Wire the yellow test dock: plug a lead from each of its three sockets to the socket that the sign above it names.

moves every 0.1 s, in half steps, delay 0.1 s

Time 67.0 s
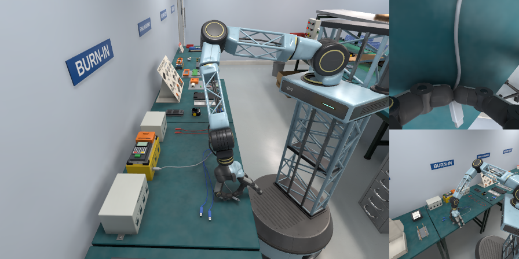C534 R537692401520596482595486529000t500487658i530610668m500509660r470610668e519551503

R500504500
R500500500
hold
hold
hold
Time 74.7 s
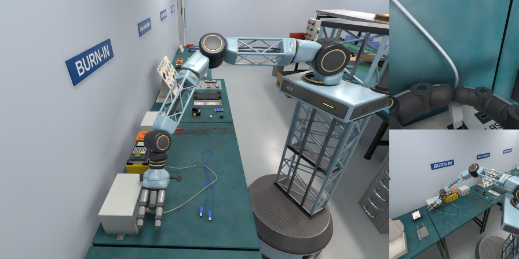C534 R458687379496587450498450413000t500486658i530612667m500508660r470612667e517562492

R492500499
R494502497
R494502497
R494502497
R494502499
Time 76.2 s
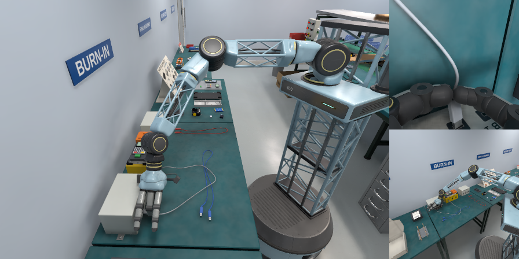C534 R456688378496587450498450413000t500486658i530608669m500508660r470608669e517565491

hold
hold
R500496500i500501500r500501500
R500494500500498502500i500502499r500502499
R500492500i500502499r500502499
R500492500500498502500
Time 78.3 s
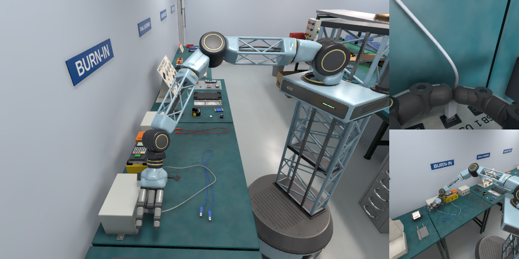C534 R456684378494586450503450413000t500486659i530595676m500508660r470595676e517561491

R490496497
R488498497
R486498498
R482498500
R480498500
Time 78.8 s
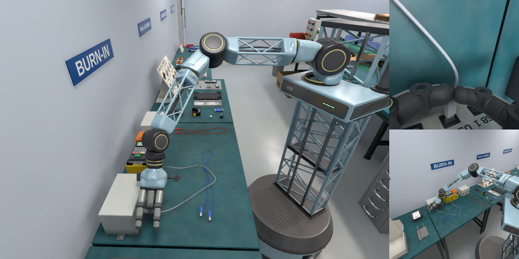C534 R456684378494586450503450413000t500485659i530595676m500508660r470595676e517561491

R478496499
R474496497
R472496499
R470496499
R466494498
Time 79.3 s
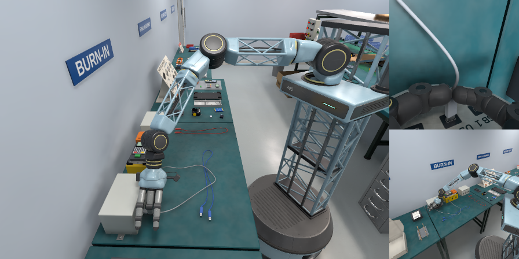C534 R455685378494587450503450413000t500485659i530595676m500508660r470595676e517562490

R464492498
R462490498
R462492502
hold
hold
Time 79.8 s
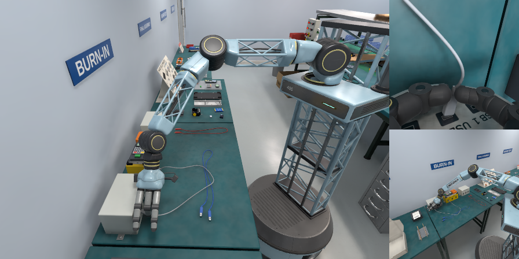C534 R454684376495586450503450413003t500484659i530595676m500510661r470595676e517564489

R469496510
R468494512
R468494516
R468494516
R466494518
R464494518
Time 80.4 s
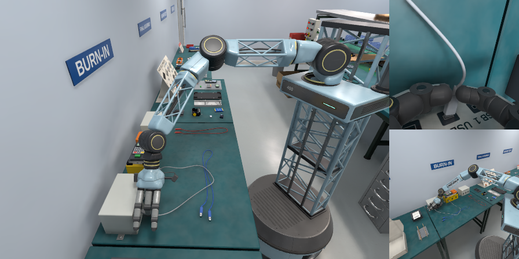C534 R454685377495586450504450413003t500486659i530595676m500512662r470595676e517564490

R462494518
R460492518
R456492519
R454492519
R452492519
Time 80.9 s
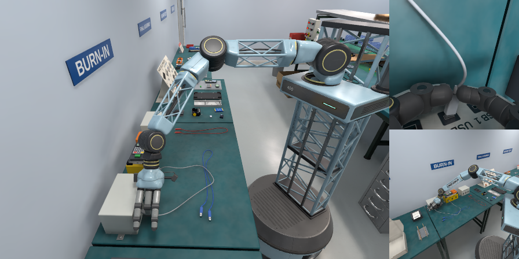C534 R454685377496586450505450413004t500486659i530595676m500513662r470595676e517565490

R450492518
hold
hold
R462492518
R472492519
R482494518
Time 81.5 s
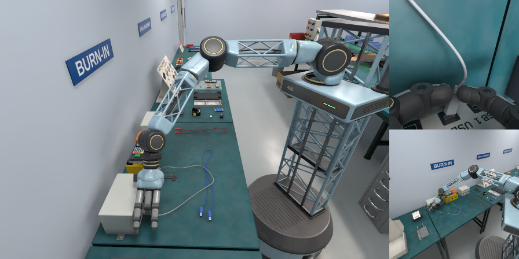C534 R454685377496586450505450413004t500486659i530595676m500513663r470595676e517565490

R494494515
R503494512
R511496511
R514496504498506496500
R518494500499508492500
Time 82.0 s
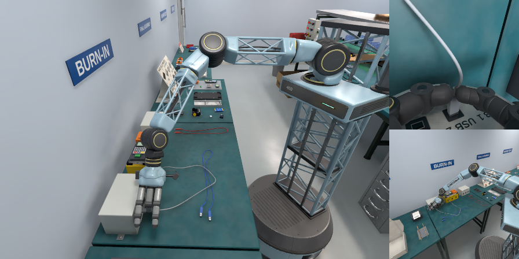C534 R454684380493586450503450413001t500486659i530595676m500511661r470595676e517560492

R520492498499508492500
R520494498499508492500
R512496499m500493496
R504500500498502496500
R498500504m500495497
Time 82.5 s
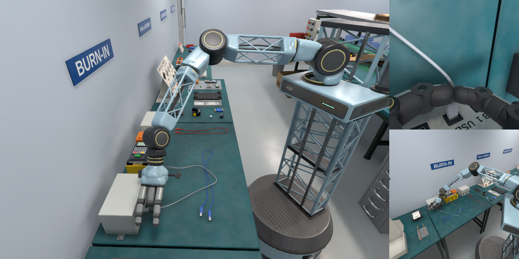C534 R458682379495586449495449414000t500487658i530595676m500508660r470595676e517558493

Rt500503498i500502499r500502499
R498498504t500502499i500507497m500497498r500507497
Ri500510495r500510495
Ri500510495r500510495
Ri500508496m500496498r500508496
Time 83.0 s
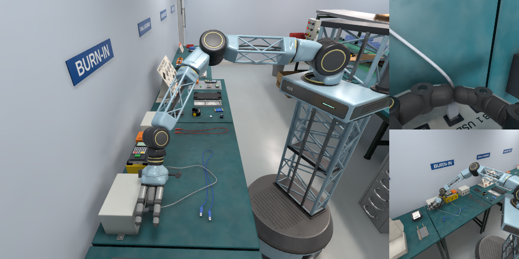C534 R458682379496586449495449414000t500487658i530601673m500508660r470601673e517559493

R500500500502502502500t500503498i500503498r500503498
R500502498503506506500i500499501m500495497r500499501
R502504496505508509500i500496502m500494497r500496502
R503506494505508509500t500504498i500493504r500493504
R505506494505508509500
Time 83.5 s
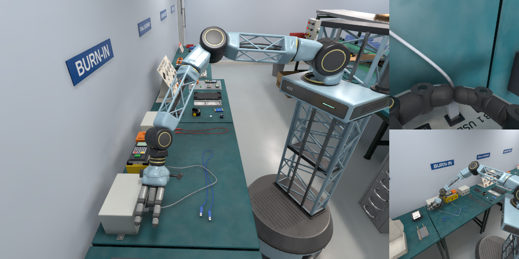C534 R458683379491586450493450414000t500487658i530606671m500508660r470606671e517555490

R504506496507508509500i500493503r500493503
R502502496505506509500i500494503r500494503
R500502498
R498504500i500497501r500497501
R494502499i500499500r500499500
